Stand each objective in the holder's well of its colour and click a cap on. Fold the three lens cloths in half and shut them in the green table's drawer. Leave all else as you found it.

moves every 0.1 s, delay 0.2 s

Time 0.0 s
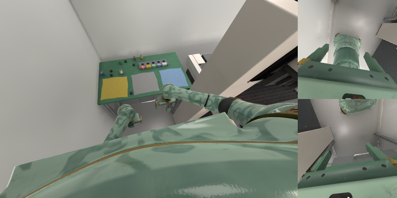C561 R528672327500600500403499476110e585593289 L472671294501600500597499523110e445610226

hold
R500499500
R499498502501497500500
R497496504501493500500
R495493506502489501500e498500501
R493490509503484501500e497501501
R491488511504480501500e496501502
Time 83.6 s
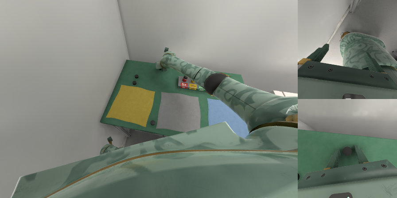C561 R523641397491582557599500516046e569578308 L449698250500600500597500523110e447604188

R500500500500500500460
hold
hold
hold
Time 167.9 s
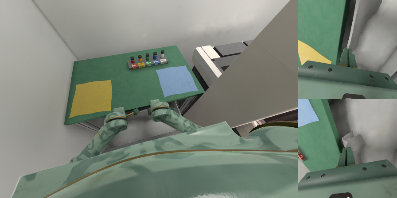C561 R506643309490590543520544413002e574608252 L462643299490590543520544413002e421608221

hold
hold
hold
R500502500 L500502499
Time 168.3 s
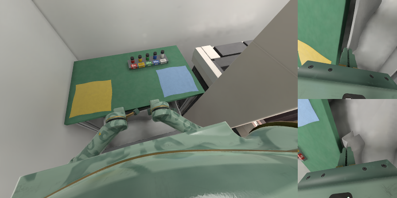C561 R506643309490590543520544413002e574608252 L462643299490590543520544413002e421608221

R500505499500500499500 L500505499499500500500
R500509498499500499500 L500509498498499499500
R501512497498500499500 L500512497497499499500
R502514494496500499500 L501514494497500499500
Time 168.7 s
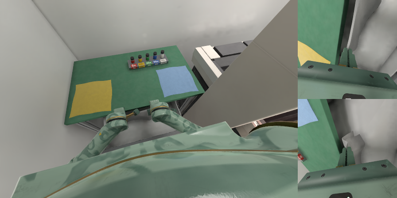C561 R506644309490590543520544412002e574608253 L462645299490590542520543412002e421608221

R503514491495500499500 L502514490496500499500
R503512487495500498500 L503512487495500499500
R504509485494500498500 L504509485493500498500
R504508483493500498500 L504508483493500498500
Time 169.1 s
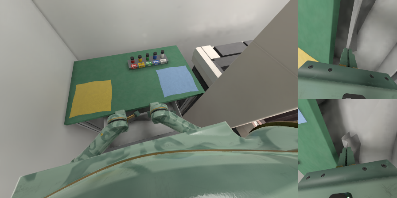C561 R506650306491592538521539410002e575608252 L463650296491592537522538410002e421608220

R504508483493500498500 L504507482493500498500
R504508483493500498500 L504508483493500499500
R505509484493500498500 L504509484493500499500
R504510484493500498500 L504510484493500498500
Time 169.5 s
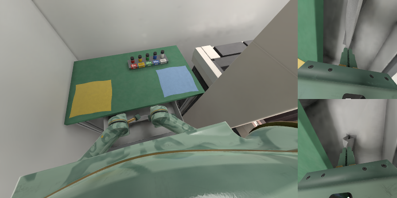C561 R508654299494596529522529407002e574609249 L464654289494596528522529407002e422608217

R504510484493500498500 L504510484493500498500
R504510484493500498500 L503510484493500499500
R504511485493500498500 L503511484493500499500
R504512485493500499500 L504512485493500498500
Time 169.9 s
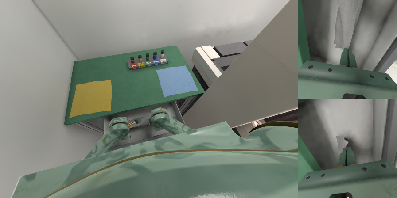C561 R509658293496598519523519405002e574609245 L466658282496598519523519404002e424609215

R504512485494500499500 L504512485493500498500
R505513484494500498500e502500498 L504513484493500498500
R505513484493500498500 L503513484494500499500
R504512486494500498500 L503512486494500499500
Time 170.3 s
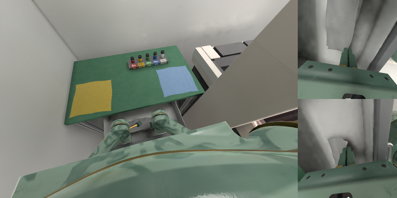C561 R511663286498599510523510403002e574609243 L468663276498600509523509403002e425609213

R503511488495500499500 L502510488495500499500
R502508491497500499500 L502507491497500499500
R501504495498500499500 L501505494498500500500
R501501498
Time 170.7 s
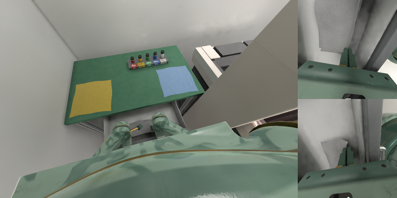C561 R512668281500600502523502403002e574609242 L469668270500600501523501403002e426609211

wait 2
R500500500
hold
R500500500500500500512 L500500500500500500512
hold
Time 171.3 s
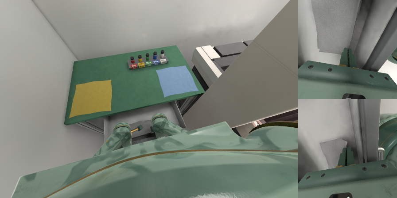C561 R513669280501600501523501403002e574609242 L469669270500600500523500403002e426609211

hold
hold
L500499500
hold
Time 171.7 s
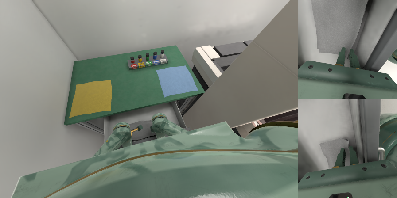C561 R513669280501600501523501403014e574609242 L469669270500600500523500403014e426609211

R500499500
R500495500 L500496500
R500490500 L500490500
R500481500 L500480500e501500499
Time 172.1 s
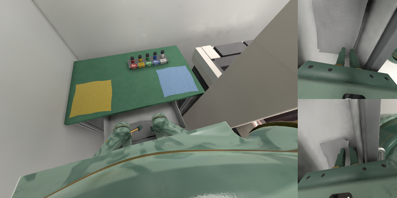C561 R513668280501600501523500403014e574609242 L469669270500600500523500403014e426609211

R499472501499501500500 L500472501
R499466503 L499466504
R498464507500500500500 L499464507500500500500
R496466516504500501500 L496466516504500501500
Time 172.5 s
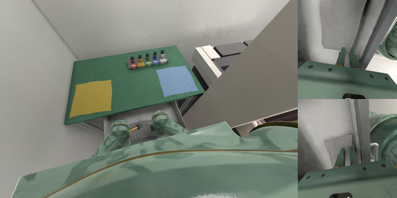C561 R512659280500600500523500403014e573609240 L469659270500600500523500403014e427609210

R494469524508500502500 L494469525508500502500
R492472531511500502500 L492472531510500503500
R492474533511500502500 L492474533511499503500
R492477531510500502500 L493477531510500503500
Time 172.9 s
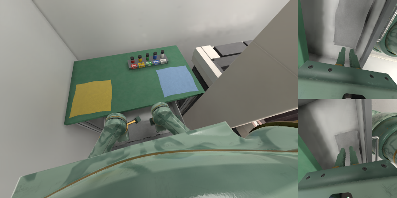C561 R511646288498600507523508403014e566610239 L467646278499600508523508403014e432610212

R494480526509500502500 L494480526508500502500
R496485519506500502500 L496485518506500501500
R497491511504500501500 L497491511504500501500
R498495505 L498496505
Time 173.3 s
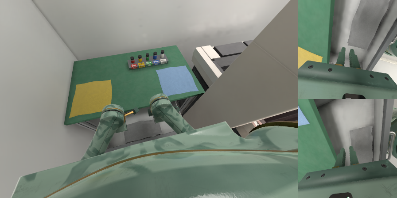C561 R508637300495598521522522405014e563610245 L464637290496598521523521405014e433610219

hold
hold
hold
R502500503500500500540 L499499502500500500536
R505500509499500500540 L496499504
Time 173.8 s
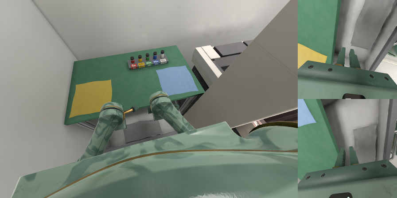C561 R507635302495597523522524405014e561610247 L464635292495597523523524405014e433610221

R508499518498500500540 L493498508
R511498525497500500540e498499518 L490498511
R514498531497501499540 L487498513499500500500
R517498536497501499515 L485497515
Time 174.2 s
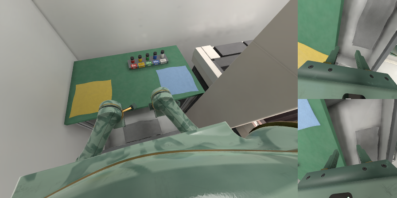C561 R510635307494598521522522405071e561610249 L462635294495597523522524405050e433610223

R517497537497501499500 L485496516499500500500
R517497538497500499500 L485497516
R517497537496500499500 L485497516499500499500
R517497537496501499500 L485497516
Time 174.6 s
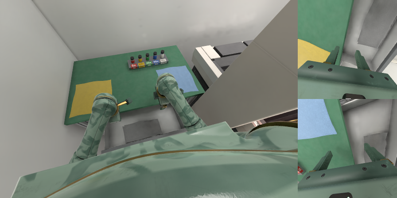C561 R516634322496599516521517404100e560609259 L456633301495598521522522405050e431609227

R517497537497501499500 L485497516499500500500
R517498537497501499500 L484496516499500500500
R516499537497501499500 L485496516499500500500
R514501537497501499500 L485497516499500500500
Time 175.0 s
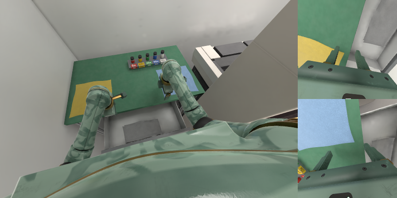C561 R524633338498599511521511403100e559606272 L449633307496598520522520405050e429608233

R509507535497500500500 L484497516
R502512533496500500500 L485497516499500500500
R498516529496501499500 L486497514
R495516524497501499500 L488497512
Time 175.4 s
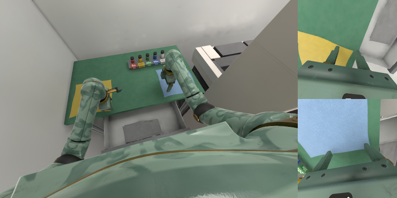C561 R528635353498600505521505402100e560599286 L443631314496598518522519404050e426606239

R496513516 L492498508500500500500
R497508510500500500500 L496498505
L498499502
hold
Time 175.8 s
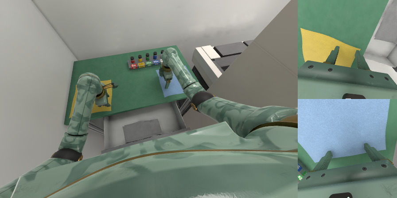C561 R527641362500600500520500402100e558592296 L439631319496598517522518404050e424604244

hold
hold
hold
R500501500
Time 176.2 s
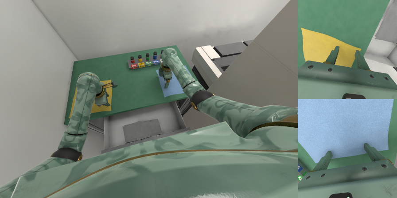C561 R527642363499600500520500402100e557592297 L438631319496598517522518404050e424604245

hold
R500501500
R500502500
R500502499
R500502499
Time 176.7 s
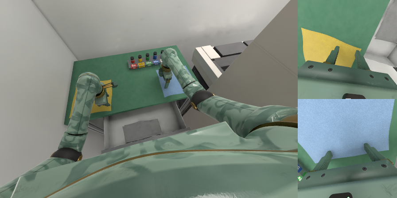C561 R527642363499600500520500402100e557592297 L438631319496598517522518404050e424604245

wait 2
R499502499
R497502498
R492502497
R485501495
R479501493500499500500
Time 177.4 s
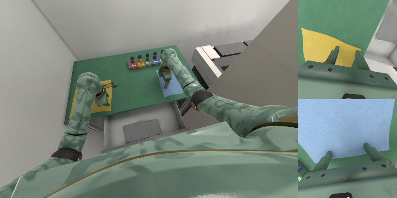C561 R526643363500600500520500402100e557591297 L438631319496598517522518404050e424604245

R475501491
R474501491 L500499500
R473501491
R474501491
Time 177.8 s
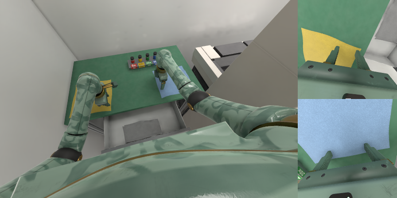C561 R518643360500600500520500402100e553592296 L438631319496598517522518404050e424604245

R473501491
R474501492
R474501492500499501500
R474501491
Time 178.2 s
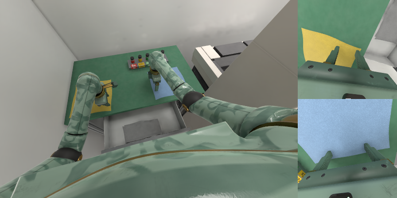C561 R508643357500600500520500402100e547592296 L438630319496598518522518404050e424604245

R473501491
R473501491
R474501491500499500500
R474501491
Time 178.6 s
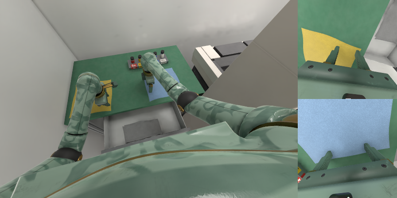C561 R498642354500600500521500402100e541590295 L438630319496598518522518404050e424604245

R474501491
R474501491
R473501491
R474501491
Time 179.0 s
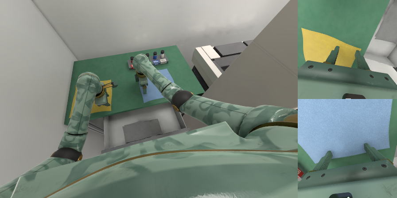C561 R488642351500600500522500402100e535588295 L438630319496598518522518404050e424604245

R474501491500499501500
R475501491
R478501492
R482501494
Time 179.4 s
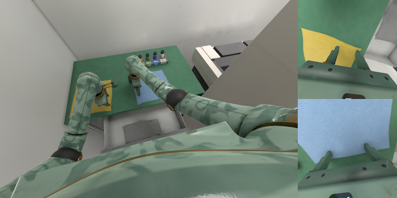C561 R478642348500600500523500403100e528585295 L438630319496598518522518404050e424604245

R488501495
R492501497
R496501498
hold
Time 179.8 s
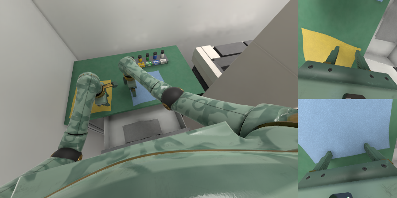C561 R473642346500600500523500403100e524582295 L438630319496598517522518404050e424604245

hold
R500497499500500500492 L502500502499500500500
R502493500 L506500505
R506486501500499500492 L511499509498499499500
R512480502 L516499513497499499500
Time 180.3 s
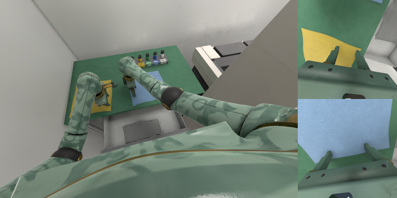C561 R472642346500600500523500403093e523582295 L439630320496598517523518404050e424604245

R518480505500499500492 L520500517497500499500
R523485506 L522500519497500499500
R529491508499500500492 L523500521497499499500
R533496509 L524499521496499499500
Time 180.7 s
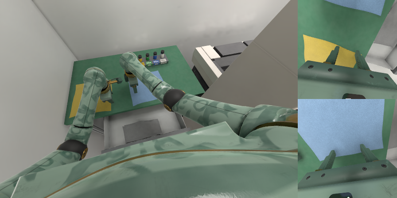C561 R477635347500600500524500403077e526585294 L445631325497599513523514404050e429602252

R535499510500499500492 L523499520496500499500
R535500510 L523499520497500498500
R536501509500499499492 L523500519497499498500
R536500509 L524501519497499499500
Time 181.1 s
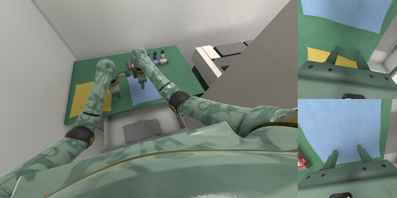C562 R489633351499600500525500403061e533589294 L454631334498600507524507403050e436596263

R535500509499500500497 L525502518498499499500
R535500510 L525503517499500499500
R531500509500500500500 L523503514499500499500
R527500507 L520503512499499499500
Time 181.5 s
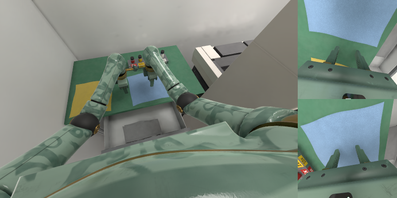C561 R504633355500600500526500403050e541591294 L464631341499600502526502403050e442588272

R519500505 L514503508
R512500503 L508501505500500500500
R505499501 L504500502
hold
